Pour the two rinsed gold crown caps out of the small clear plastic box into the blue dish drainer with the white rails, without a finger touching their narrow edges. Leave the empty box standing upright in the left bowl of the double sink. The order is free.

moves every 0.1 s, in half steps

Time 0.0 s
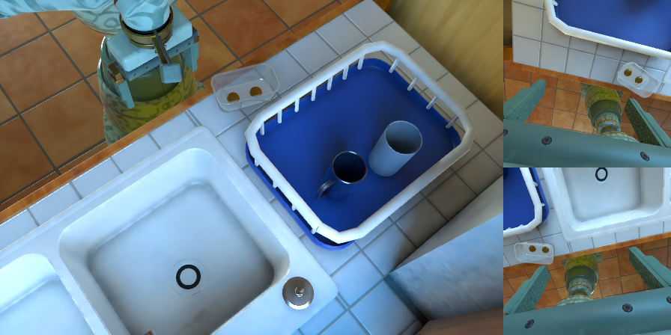C566 R476662357500600500420500440110e409628374 L561671432500600500421500439110e560637501

hold
R500506500 L500506500
R500522500e498506502 L500522500e498498504
R500538498e496516502 L500538500e496506506
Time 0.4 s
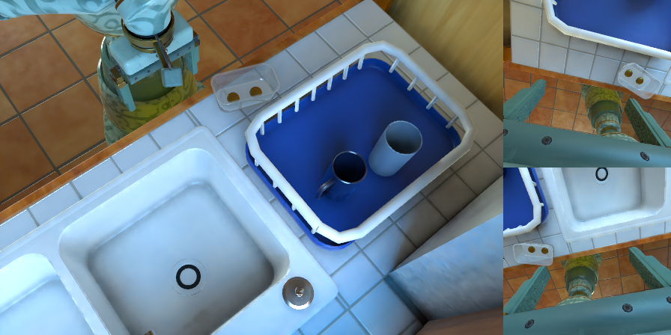C566 R476664357500600500420500440110e408628374 L561674432500600500421500439110e559637502

R500546498e496532496 L500544500e500520504
R500540500e497538492 L500540500e502526504
R498526504e497530492 L500526502e500518504
L498508504e498502504
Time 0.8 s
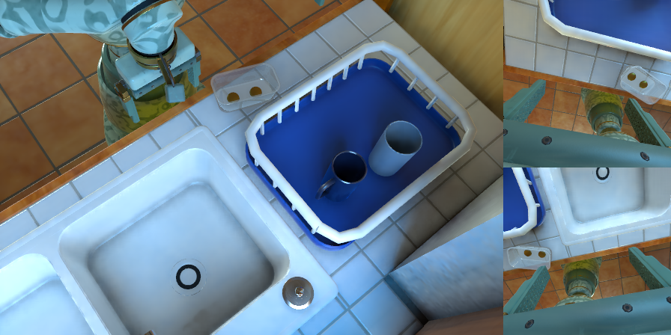C566 R476673356500600500420500440110e408635373 L562683432500600500421500439110e559642503

hold
hold
hold
R500500500
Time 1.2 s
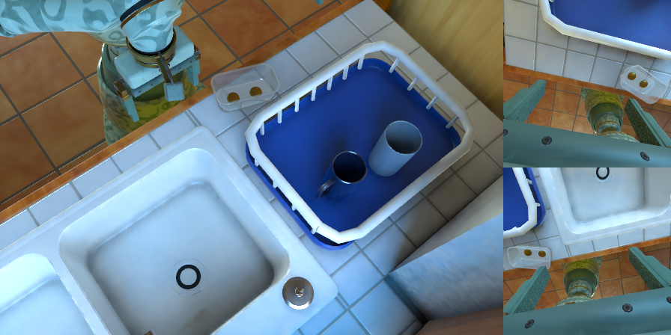C566 R476673356500600500420500440110e408635373 L561682432500600500421500439110e559641503

R500500502
R505506512498492496500 L498498502
R512516523497484490500
R520526532495478486500
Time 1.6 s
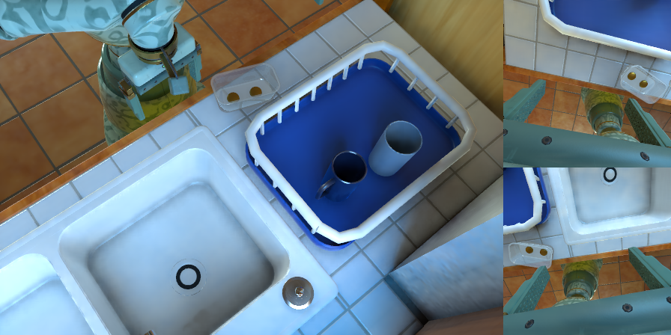C566 R478675360505600499425503434110e406637372 L561682432500600500421500439110e559641503

R525534540495472482500
R529538544494468479500
R529538544494468479500
R529538546494468479500
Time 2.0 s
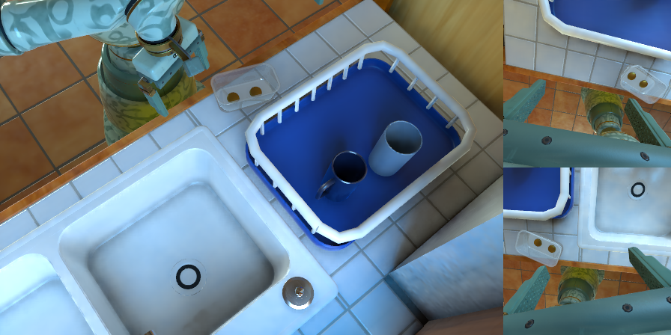C566 R484684369520598497444509418110e403645367 L561682432500600500421500439110e559641503

R528540548496468480500
R528542548496468480500
R529544546494468479500
R528544548493470481500
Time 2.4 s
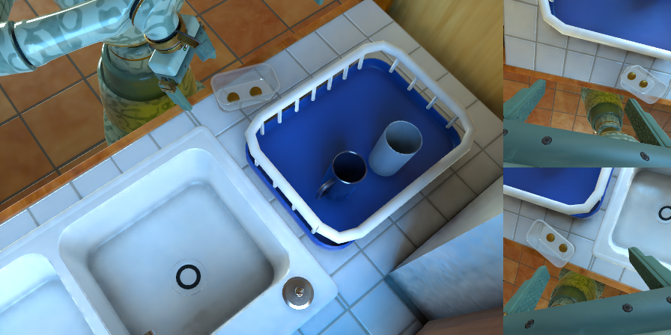C566 R490692378533594499464512408110e402655364 L561682432500600500421500439110e559641503

R527546548495470482500
R527548548496468480500
R527550548494468479500
R527550548494468479500
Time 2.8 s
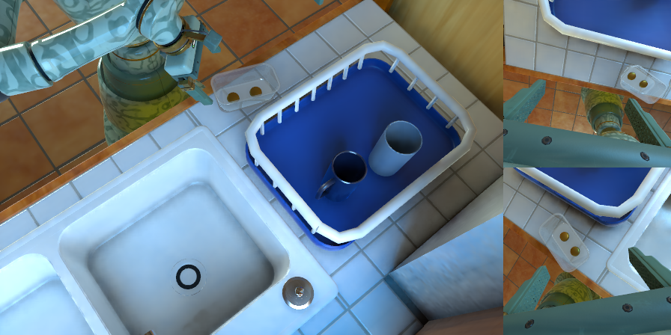C566 R496704390548588505491510401110e403666362 L561682432500600500421500439110e559641503

R528552550496468480500
R528556548496468480500
R527558546494470479500
R523554540495474482500
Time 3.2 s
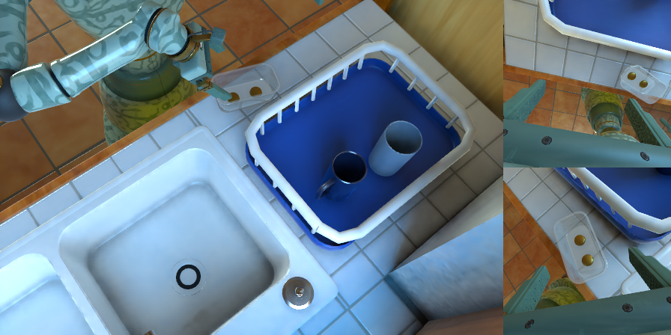C566 R502714399557581513513507401110e406681361 L561682432500600500421500439110e559641503

R520548532497478486500
R515538519497484490500
R511528511496490494500
R506516506498494496500
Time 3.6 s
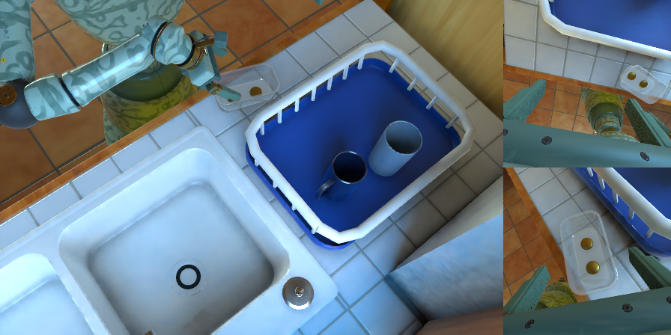C566 R505723404562576519527502404110e407690363 L561682432500600500421500439110e559641503

hold
hold
hold
hold
R506522504500498500500
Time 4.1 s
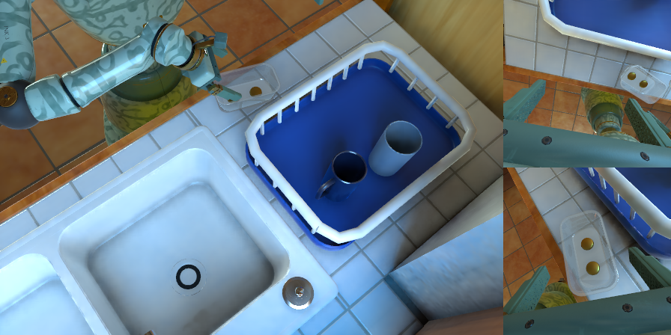C566 R505724404562576519527502404110e406691363 L561682432500600500421500439110e559641503

R512546507500496500500
R516562507500496500500
R516568507500496500500
R511556509
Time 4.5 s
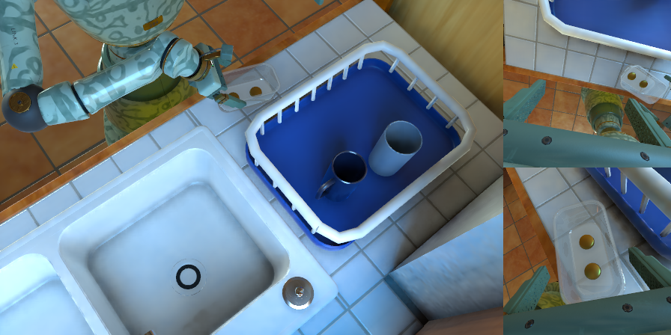C566 R508734405561576521529503404110e409699365 L561682432500600500421500439110e559641503

R508536505
R504518502
hold
hold
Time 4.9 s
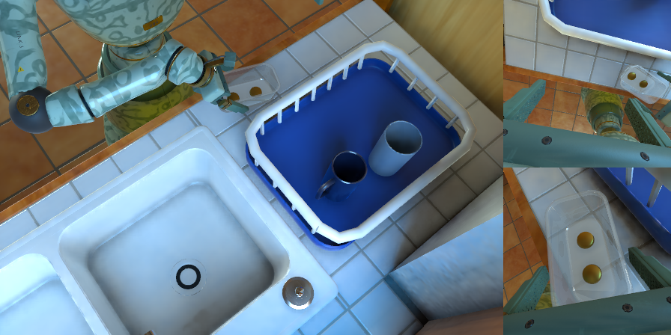C566 R510741406561576521530502405110e409702367 L561682432500600500421500439110e559641503

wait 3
R498498502
hold
hold
R500498500
hold
R500498500500500500495
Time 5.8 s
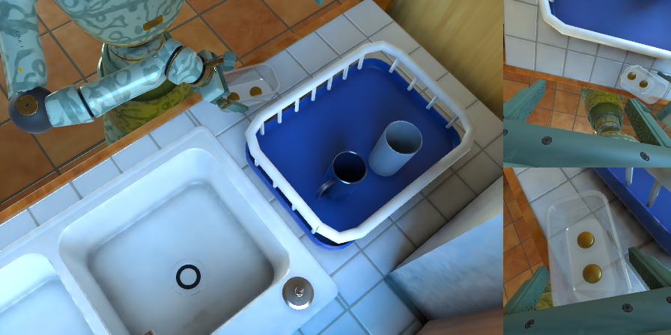C566 R510741406561576521530502405110e409702367 L561682432500600500421500439110e559641503

hold
R500500502500500500495
R500500502500500500495
R498500502500500500495
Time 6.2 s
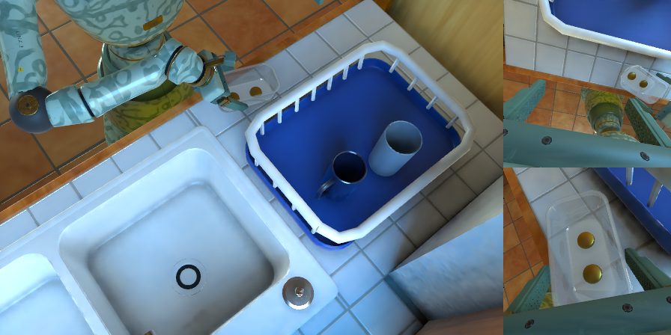C566 R510741406561576521530502405100e409702367 L561682432500600500421500439110e559641503

R498498500500500500495
R500498500500500500495
R500498500500500500495
R500500502500500500495
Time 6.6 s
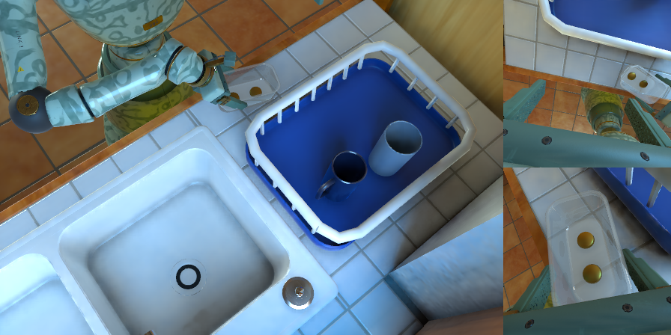C566 R510741406561576521530503405090e409702367 L561682432500600500421500439110e559641503

R498500502500500500495
hold
R500500500500500500495
R500496500
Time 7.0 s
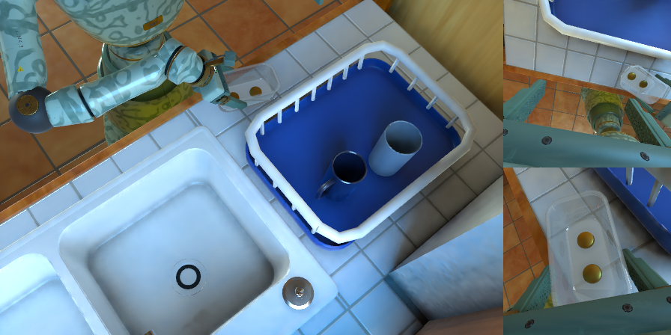C566 R510741406561576521530503405090e409702367 L561682432500600500421500439110e559641503

R500480500
R500460500
R500436500502500500500
R500418500504502502500
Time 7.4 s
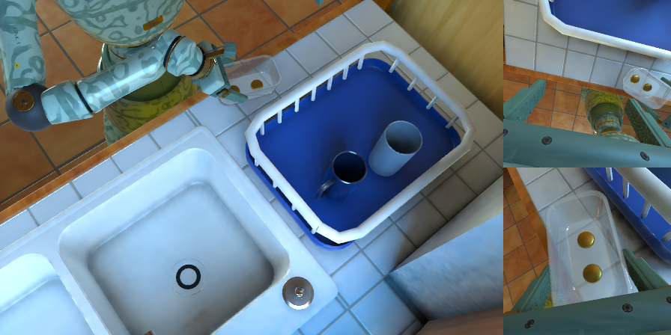C566 R510733406561576522530503405090e410697365 L561682432500600500421500439110e559641503

R504402498506506506500
R506396496511510511500
R511400493517514515500
R515412489521518520500
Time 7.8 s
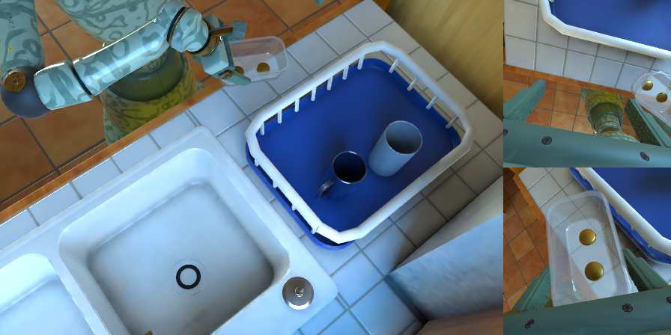C566 R511709405555580525521516403090e415682364 L561682432500600500421500439110e559641503

R517428489522520522500
R519440487525522520500
R519452485523524518500
R521460484523524518500
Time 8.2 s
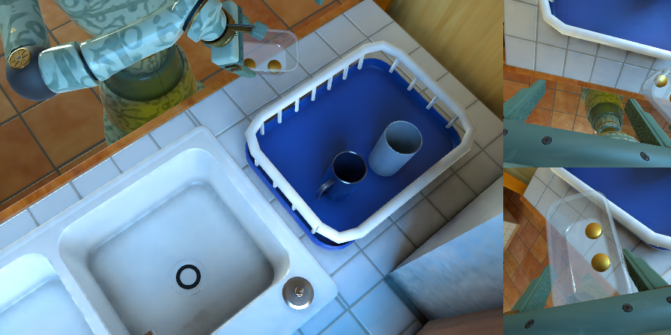C566 R516698402547583530500534406090e422670366 L561682432500600500421500439110e559641503

R523468482523524518500
R524476480521524516500
R524482480521526516500
R526486480523526516500
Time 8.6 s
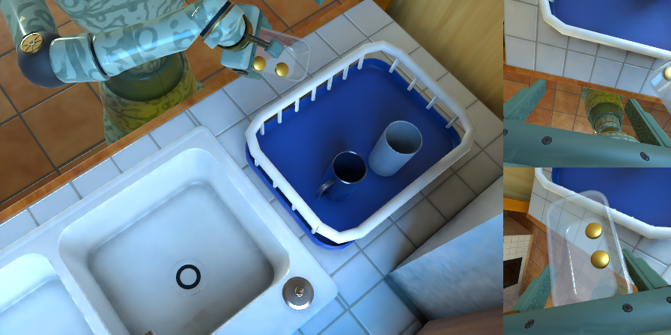C566 R521693397541583537478548415090e428665369 L561682432500600500421500439110e559641503

R526492480523526514500
R528496480521526514500
R527500482521528512500
R525502484521528512500
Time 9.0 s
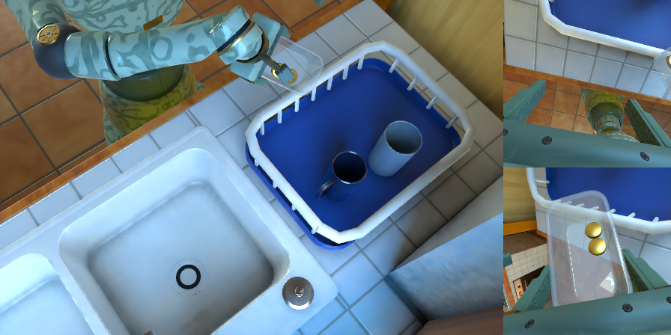C566 R527693393541581542456558431090e434663373 L561682432500600500421500439110e559641503

R521504486517524509500
R517504489514518507500
R508502495508510503500
hold
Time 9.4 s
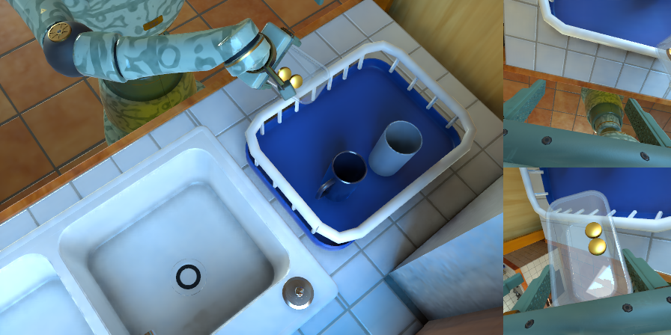C566 R531694391542579545447561442090e437664375 L561682432500600500421500439110e559641503

hold
hold
R506500496506506502500
R513504493512514505500e516514505
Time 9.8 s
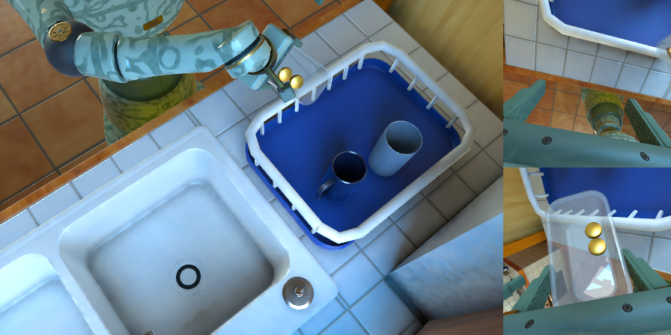C566 R531694391542578546444562445090e438664375 L561682432500600500421500439110e559641503

R519508489516520507500e519524509
R523512488519524507500e521528512
R523514488521526508500e519526511
R523516488522528506500
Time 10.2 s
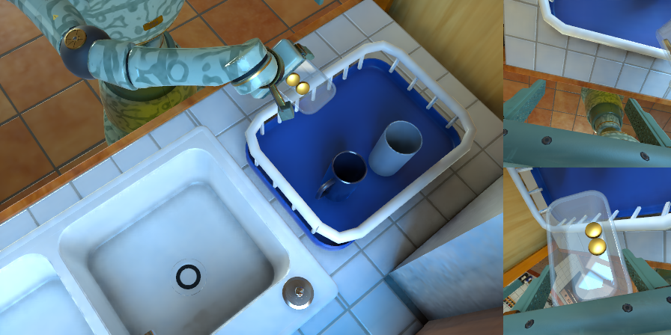C566 R536697388546574549432565466090e442670377 L561682432500600500421500439110e559641503

R523516488522528506500
R521516488524526506500
R521516488524526504500
R521516488522528504500e504532504
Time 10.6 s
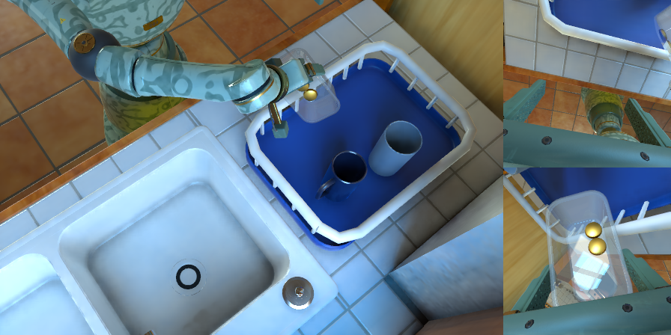C566 R541700386552568552425565489090e444674379 L561682432500600500421500439110e559641503

R519518487522526502500e502530502
R519518489524526502500e500524500
R519516487524526502500
R519516487524526500500
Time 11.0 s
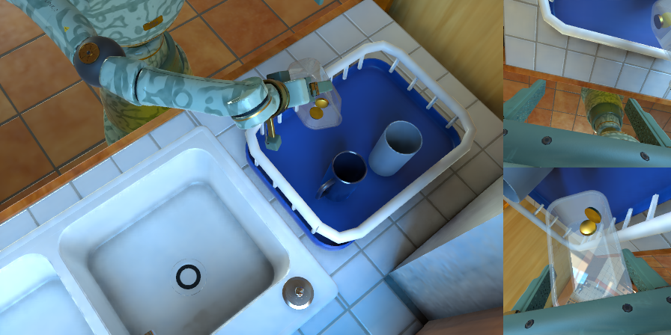C566 R546705382561559552424562518090e445679380 L561682432500600500421500439110e559641503

R517514489524524500500
R517514489526524498500
R517514489526524498500
R515514489526524498500
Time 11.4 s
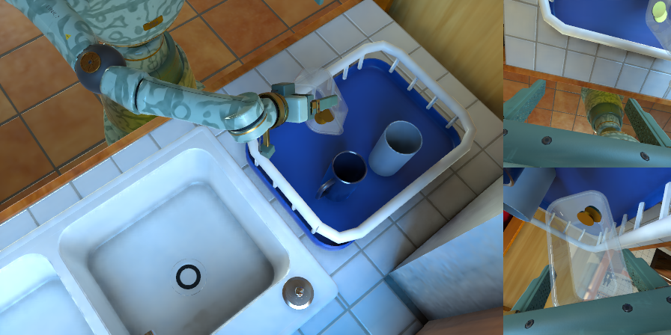C566 R550708380571549551430556544090e444685379 L561682432500600500421500439110e559641503

R515512491528522496500
R515510491528522496500
R515510491528520496500
R513508493529520494500
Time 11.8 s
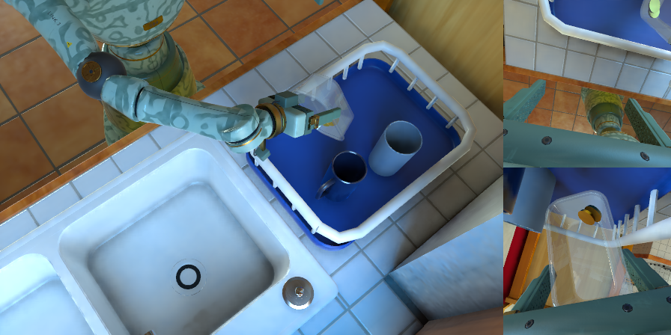C566 R553711378580537548440546565090e443691380 L561682432500600500421500439110e559641503

R512508495527518494500
R508508495524514496500
R508506497520512496500
R508504499516510495500
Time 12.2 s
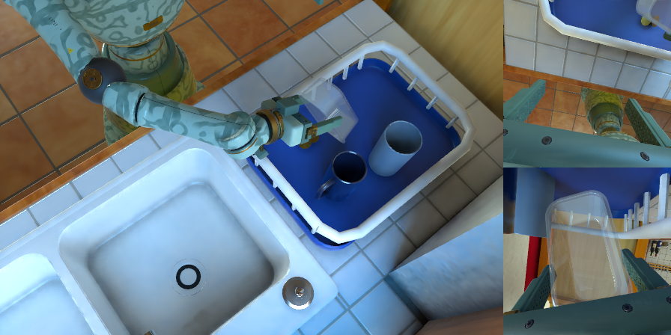C566 R555713377586526544449535578090e442696380 L561682432500600500421500439110e559641503

R504502498514508497500
R502500498510504497500
R500500500504502498500
hold
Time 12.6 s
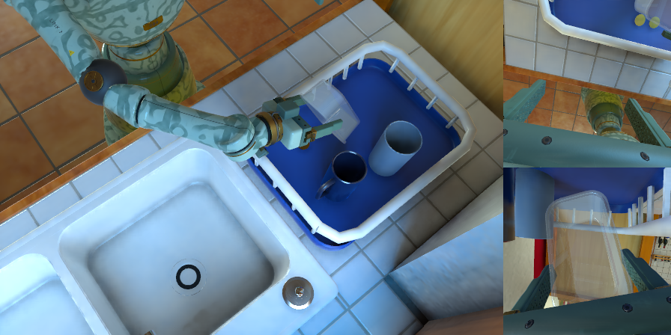C566 R556713376587522543452531582090e441699381 L561682432500600500421500439110e559641503

hold
hold
R490482495496500506500
R479464490489498513500
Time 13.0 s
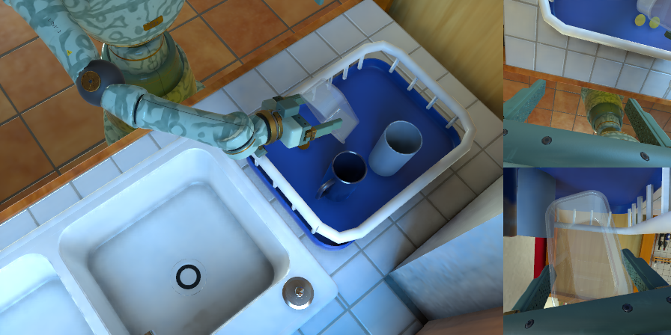C566 R555711376587526543451531581090e440698380 L562682432500600500421500439110e559641503

R465448485482498523500
R455442479480498527500
R450444472478498528500
R446450470476498530500
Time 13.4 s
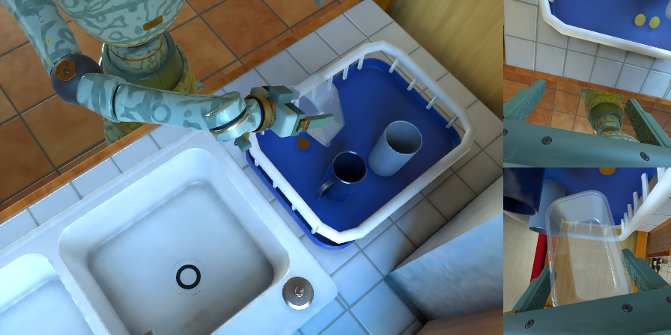C566 R545700370579549538443533575090e434683372 L561682432500600500421500439110e559641503

R440458467476498530500
R437466463476498530500
R433474459476498528500
R429482457476498528500
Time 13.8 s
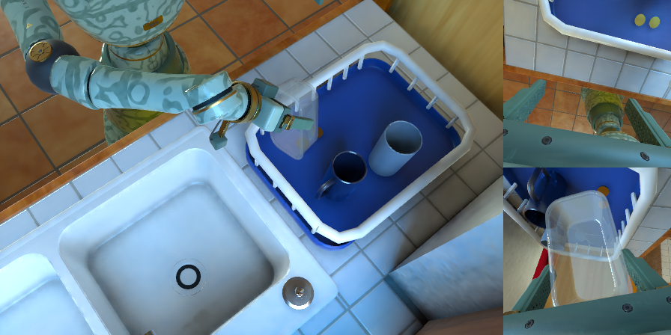C566 R532693362566570527435534568090e429669369 L561682432500600500421500439110e559641503

R425494452476498530500
R423502450476498530500
R422514448474498528500
R420524448474498528500
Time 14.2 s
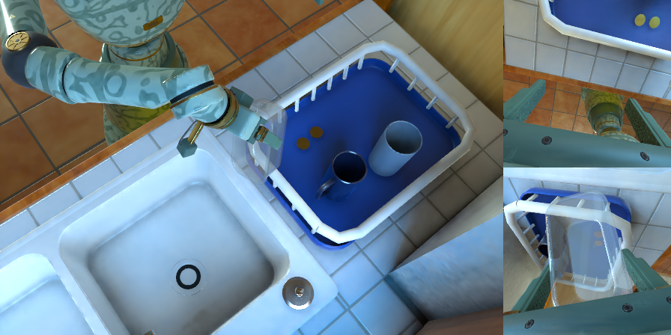C566 R518694352551585515429532562090e423662367 L561682432500600500421500439110e559641503

R418534450476498530500
R420542448476498530500
R422552448474498528500
R423558450474498528500
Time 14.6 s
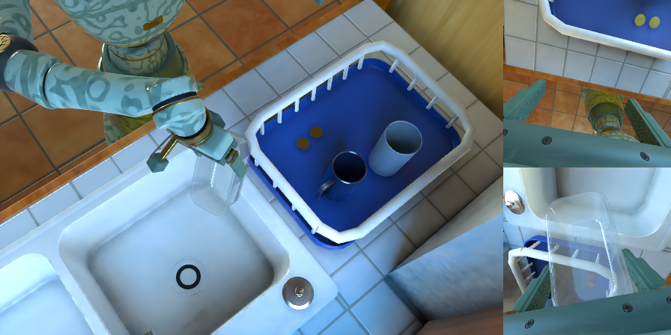C566 R499705339530595495421527555090e415662365 L561682432500600500421500439110e559641503

R425564454476500530500
R429568457476500530500
R435572459474500528500
R441574461474500528500
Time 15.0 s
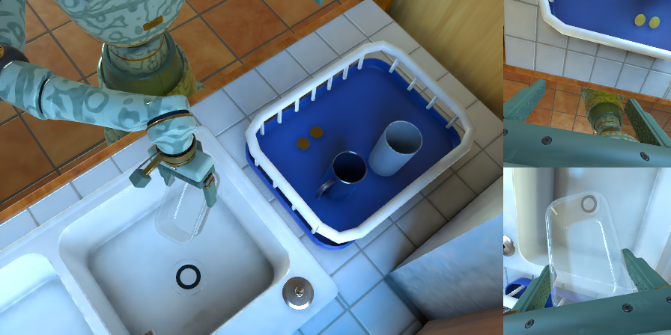C566 R484720329509597477416520550090e410665363 L561682432500600500421500439110e559641503

R447576464476500528500
R452578468474500528500
R458584473474500528500
R462588477474502526500
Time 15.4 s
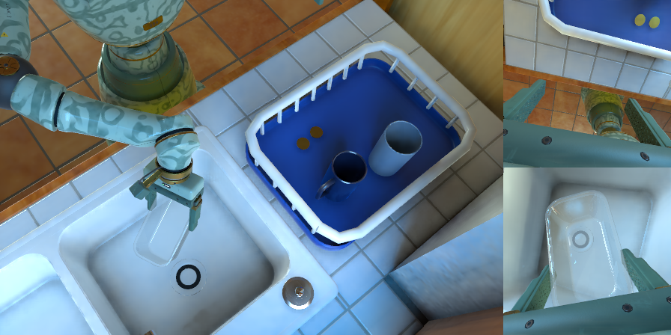C566 R474739322489590459413511547090e411672362 L561682432500600500421500439110e559641503

R467594480476502524500e530542506
R475598482478500522500e537548511
R481600487483500519500
R484600493485500515500
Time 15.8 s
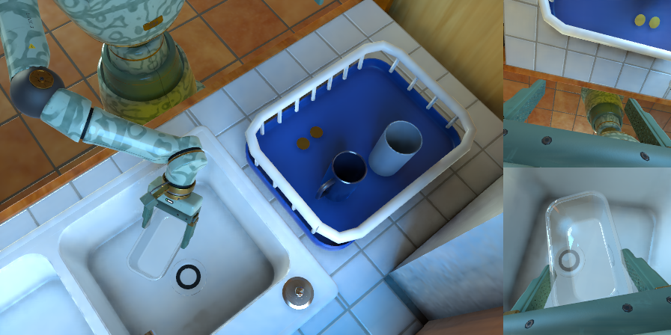C566 R469760318475581446412504547090e418683365 L561682432500600500421500439110e559641503

R490592495489500511500
R494582498494500506500
R498566500496500502500
R500552502
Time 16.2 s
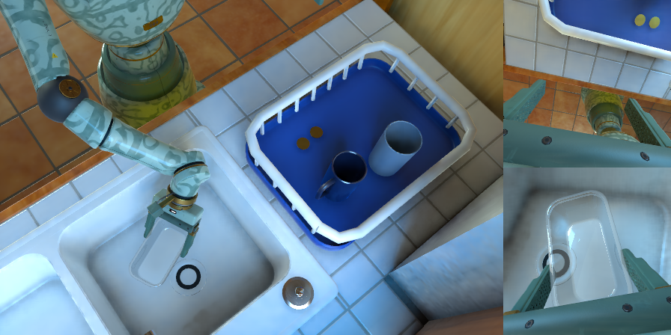C566 R468777318472577442412502547090e424696369 L561682432500600500421500439110e559641503

R502536502
R500524502
hold
R500502502
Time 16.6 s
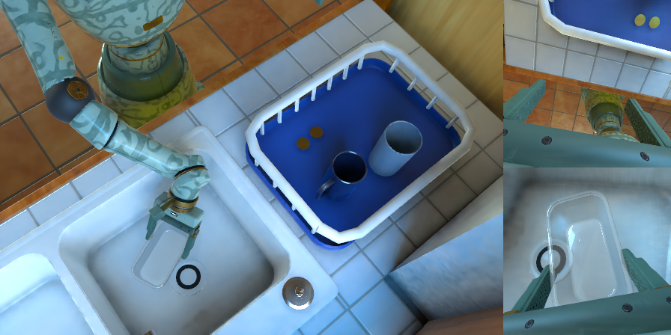C566 R468782318472577442412503547090e426700372 L561682432500600500421500439110e559641503

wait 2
R500500500498500502500
R500504500
R500508500
R500508500
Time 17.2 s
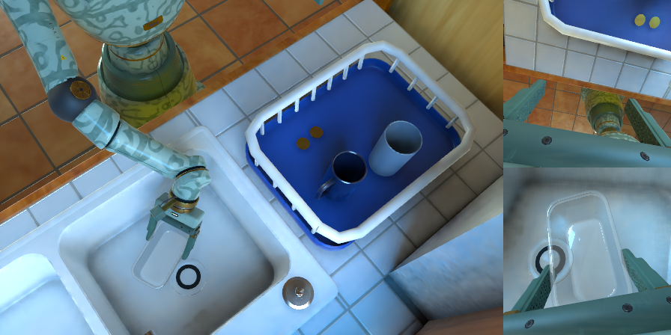C566 R468783318471576442412502547090e427701373 L561682432500600500421500439110e559641503

R500508502
R500510502
R500510502
R500498502
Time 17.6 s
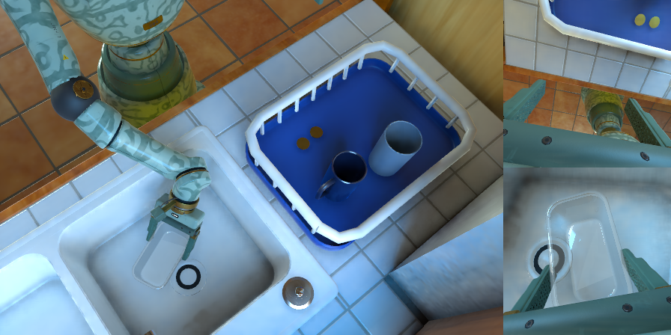C566 R468784318471576442412502547090e428702374 L561682432500600500421500439110e559641503

hold
R498498498
hold
hold
